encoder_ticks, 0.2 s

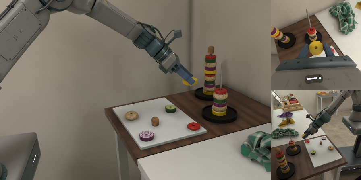R joints -45 47 -12 78 -48 35 -94, 698 341 166, 69 -15 -70, -21 -98 1, 53. Torso joints 542. Camera 394 -552 494, 11 93 -36, 99 -14 -6
1537,2580,1914,2933,1504,2449,976,53,542

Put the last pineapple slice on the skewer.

1619,2549,1988,2902,1520,2419,824,52,542
